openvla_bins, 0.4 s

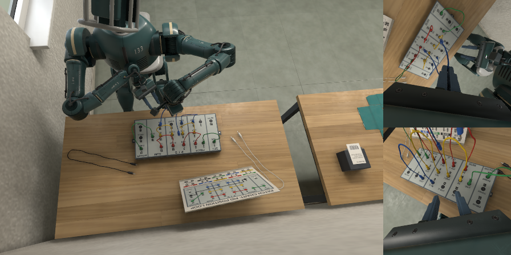R -195 -120 1146, 40 71 57, -74 62 -26, 38. L -98 -88 944, -19 17 97, -48 -87 6, 3. Base. Camera 1243, 4 -34 -94

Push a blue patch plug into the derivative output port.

154 141 143 128 128 128 88 114 115 160 127 129 146 14 128 128 128
